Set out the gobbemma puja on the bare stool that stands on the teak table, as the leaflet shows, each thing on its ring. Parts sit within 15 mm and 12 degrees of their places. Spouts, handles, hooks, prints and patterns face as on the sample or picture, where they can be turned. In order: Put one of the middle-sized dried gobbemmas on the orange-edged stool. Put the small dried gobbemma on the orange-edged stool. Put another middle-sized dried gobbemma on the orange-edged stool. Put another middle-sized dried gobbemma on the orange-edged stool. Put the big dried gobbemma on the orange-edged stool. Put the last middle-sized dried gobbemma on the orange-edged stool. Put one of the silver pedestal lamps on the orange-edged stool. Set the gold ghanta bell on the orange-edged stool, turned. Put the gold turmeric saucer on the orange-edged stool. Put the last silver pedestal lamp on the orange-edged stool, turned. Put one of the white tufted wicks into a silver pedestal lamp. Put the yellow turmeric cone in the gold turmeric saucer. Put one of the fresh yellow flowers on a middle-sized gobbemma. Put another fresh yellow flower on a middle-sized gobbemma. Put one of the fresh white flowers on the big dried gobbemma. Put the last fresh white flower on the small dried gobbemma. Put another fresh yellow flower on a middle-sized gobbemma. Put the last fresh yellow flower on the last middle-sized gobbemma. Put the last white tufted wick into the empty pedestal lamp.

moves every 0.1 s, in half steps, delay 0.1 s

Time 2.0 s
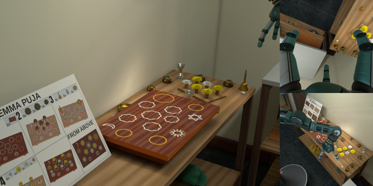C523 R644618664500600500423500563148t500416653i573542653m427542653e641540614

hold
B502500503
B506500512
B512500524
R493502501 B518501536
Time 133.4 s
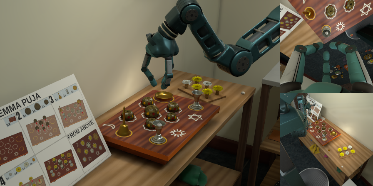C523 R519618556500600500599500488022t500481652i517510652m483510652e579606576

R500466500e503466500
R500464500e503464500
R500460500e500462500
R501462502e500464500
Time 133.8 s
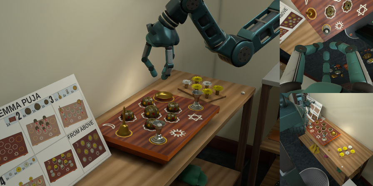C523 R519612556500600500599500488022t500481652i517510652m483510652e579600576

R501470502e504468502
R500482500e507476502
R500492500
hold
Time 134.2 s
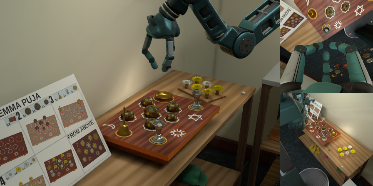C523 R519606556500600500599500488022t500481652i517510652m483510652e580593577

hold
hold
hold
R506504511t500496500i504502500m497502500
R510512527500502500500t500495500i505503500m496502500
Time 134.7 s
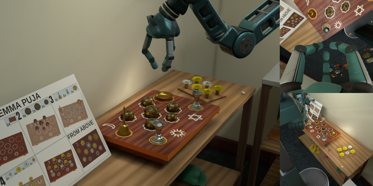C523 R519606556500600500599500488022t500481652i517510652m483510652e580593577

R518524551500506500500
R528534571500512500500
R534542587500520500500
R536544593500528500500
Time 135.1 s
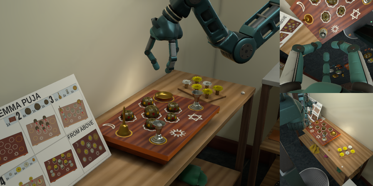C523 R523611566500600500599500483032t500476652i521512652m479512652e583600583

R537546594500534500500
R538546591502536499500
R541546592502538499500
R544546590502536499500
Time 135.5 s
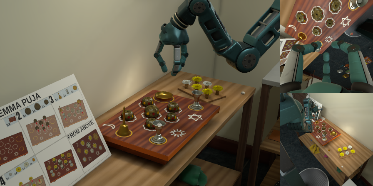C523 R531621587500600499592500460032t500476652i521512652m479512652e591612593

R550548588502536499500
R555548584502536499500
R559546580500536500500
R564546577500538500500
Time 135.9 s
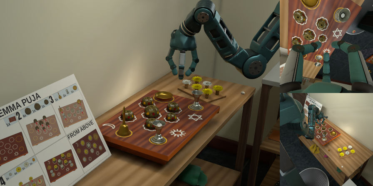C523 R542632606500600500577500436032t500476652i521512652m479512652e602621603

R567546575502538499500
R569546571502536499500
R574548567502536499500
R576548563502536499500
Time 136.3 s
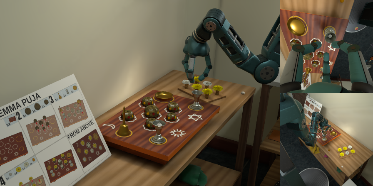C523 R557642623499600499556500417032t500476652i521512652m479512652e617627609

R576552559502536499500
R572560557502536499500
R566570553500534500500
R559578546500528500500
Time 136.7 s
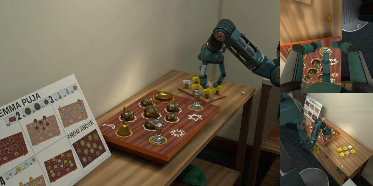C523 R573654636500600500531500405032t500476652i521512652m479512652e634631611

R545582534502520499500
R529580523502512499500
R515562514
R506540505
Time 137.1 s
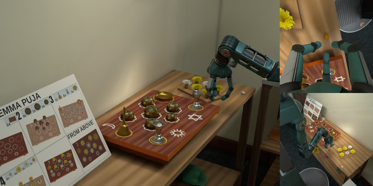C523 R584672644500600499515499401032t500476652i521512652m479512652e647632609

R500518500
hold
hold
R500500500
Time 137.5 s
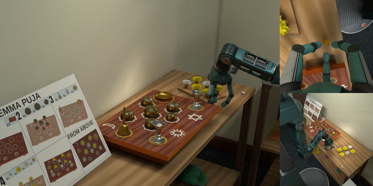C523 R584677645500600500515500401032t500476652i521512652m479512652e649631608

hold
R503506500
R504514502t500502500i498499500m502499500
R502526503t500505500i497498500m504498500
R501532502
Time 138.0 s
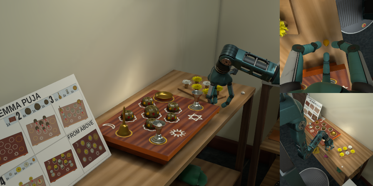C523 R585679645500600500515500401031t500476652i521512652m479512652e649631608

R501528502t500505500i496498500m504498500
R500518500t500505500i496498500m504498500
R502508499m504498500
R502504499t500505500i496498500m504498500
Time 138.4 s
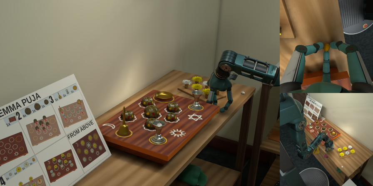C523 R585685645500600500515500401019t500484652i517510652m485509652e650631608

R500502500t500505500i496498500m504498500
Rt500499500i496498500m499500500
Rt500502499i498499499m503498499
Rt500504498i496498498m505497497
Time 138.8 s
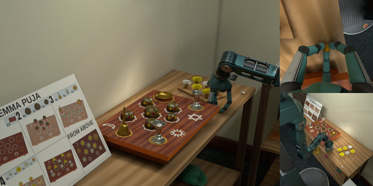C523 R585685645500600500515500401016t500485653i514508653m486508653e650631608

R500500500i497498498
R500488500
R497474500
R482452499
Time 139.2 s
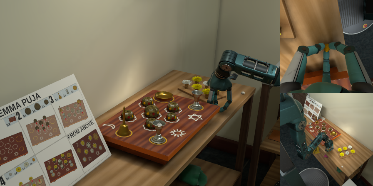C523 R585682645500600500515500401014t500486653i514508652m486508652e650631608

R463436497
R438434496
R418440496
R406452495
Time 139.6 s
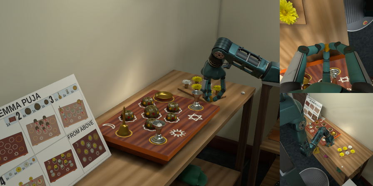C523 R575670644500600500515500401014t500486653i514508652m486508652e641632611

R401460494
R401466494
R400468492
R398472493
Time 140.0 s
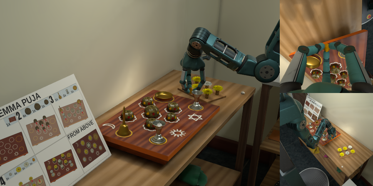C523 R553661643500600500515500401014t500486653i514508652m486508652e619628614

R401476494
R415492496
R432508495
R458518496
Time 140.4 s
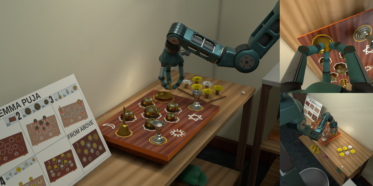C523 R533658642501600500515500401014t500486653i514508652m486508652e600619616

R482522499
hold
R501504502
hold
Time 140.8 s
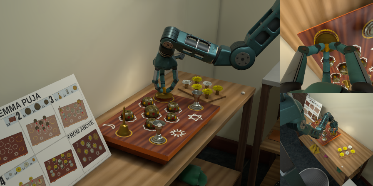C523 R529661641500600500515500401014t500486653i514508652m486508652e595617616

hold
R501512502
R501524502
R503526500
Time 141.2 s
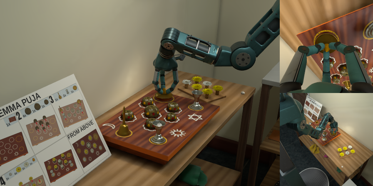C523 R529664642500600500515500401014t500486653i514508652m486508652e596617616

R501520502t500503499m503498499
R501514502t500501500i499499500m501499500
R500506500t500499500i501500500m499500500
R500502500t500499500i501501500m499501500
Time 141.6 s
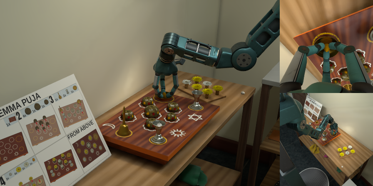C523 R529667642500600500515500401015t500485653i514508653m486508653e597618616

Rt500498500i502501500m498501500
R500500500t500497500i502501500m498501500
Rt500496500i503502500m497502500
Rt500496500i502501500
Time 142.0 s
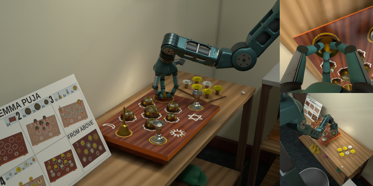C523 R529668642500600500515500401020t500483653i516509653m484509653e597618616

R500496500
R500486500
R501474502
R504464505
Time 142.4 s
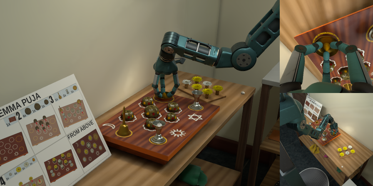C523 R529666642500600500515500401025t500479653i518510653m482511653e597617616

R513464515
R531478535
R546496553
R556508566
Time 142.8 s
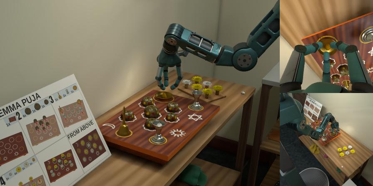C523 R534660647500600500515500401025t500479653i518510653m482511653e598618618

R562512574t500496500i503502500m497502500
R564512577t500491500i508505500m492504500
R563512575t500487500i512507500m489507500
R563514572
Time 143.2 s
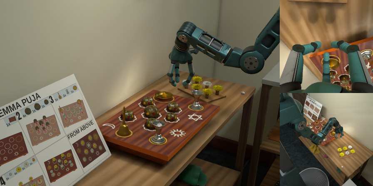C523 R547662663500600500515500401036t500473653i522513653m477513653e608623623

R565514574
R563512575
R561514572
R555518564
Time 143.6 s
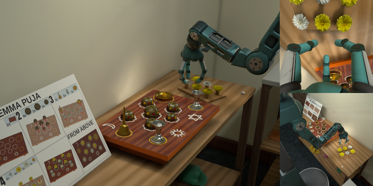C523 R561665680500600500515500401053t500465653i530517653m470517653e616625627

R542522551
R523522528
R510518510
R502510503
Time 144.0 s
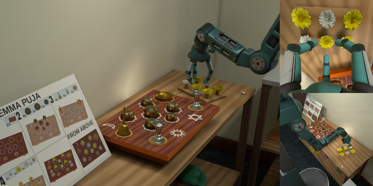C523 R569670689500600499515499401053t500465653i530517653m470517653e620626630

hold
hold
R502512499
R503526500t500504500i497498500m503498500
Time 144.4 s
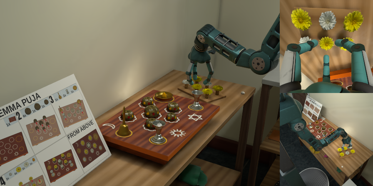C523 R569671689500600500515500401053t500465653i530517653m470517653e621626630

R503530500t500506500i495497500m505497500
R500526500t500506500
R500516500t500506500i495497500m505497500
Rt500506500i495497500m505497500
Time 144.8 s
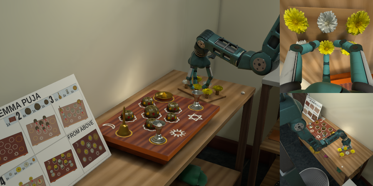C523 R570677689500600500515500401041t500472653i526515653m475515653e622627629

Rt500502499i498499499m502499499
Rt500504498i495497498m505497498
R500500500
R500490500m505497498
R500478500
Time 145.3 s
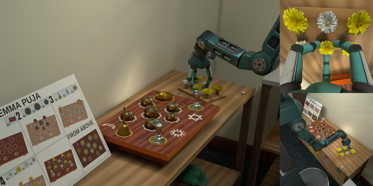C523 R570676689500600500515500401039t500473653i525514653m475514653e622627629

R498464497
R493454490
R477450472500498500500
R460454453500494500500
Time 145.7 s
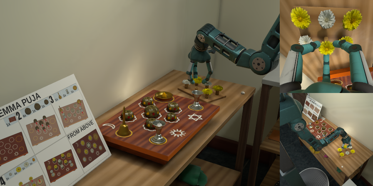C523 R569668688500600500515500401039t500473653i525514653m476514652e621626629

R445464436500486500500
R437474425499480498500
R436480420499474498500
R436484420500470500500
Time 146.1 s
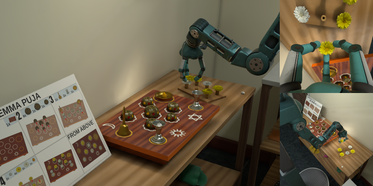C523 R555660671500600500529500404039t500473653i525514653m476514652e615625625

R436484420498470501500
R435484422498470501500
R433484420498470501500
R433484420498470501500
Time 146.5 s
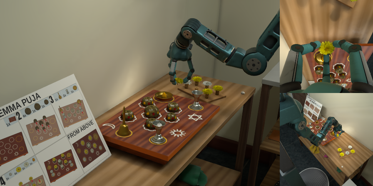C523 R542657655500600501548500412039t500473653i525514653m476514652e610624621

R435482422500470500500
R436482420500470500500
R436484420498470501500
R436484420498468501500
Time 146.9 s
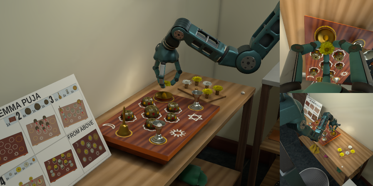C523 R528653637500600501567500426038t500473653i525514653m476514652e601620616

R435484422498468501500
R435484422498470501500
R435482422500470500500
R436482420500470500500
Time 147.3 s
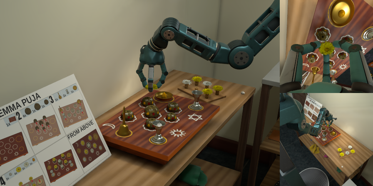C523 R511649618501600500584500446038t500474652i525514653m476514652e589612609

R436482420498474501500
R437484422498478501500
R443490430500484503500
R452496441500490503500
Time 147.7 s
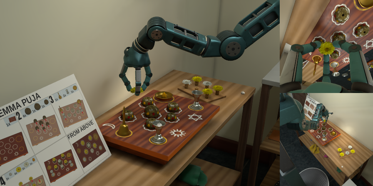C523 R499646602501600500592499460038t500474652i525514653m476514652e580604604

R470508463
R484514482
R495512496
hold
